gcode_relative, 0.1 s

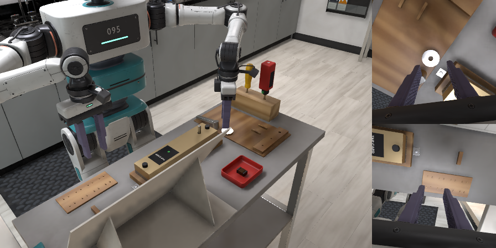R 381 -232 148, 0 0 -100, 7 -100 0, 40. L 442 241 66, 0 -1 -100, 72 -69 0, 55. Base. Camera 1088 -489 696, -64 53 -55, 65 76 -2

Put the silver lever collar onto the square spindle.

T2 G91 G1 X0.6 Y1.7 Z-8.3
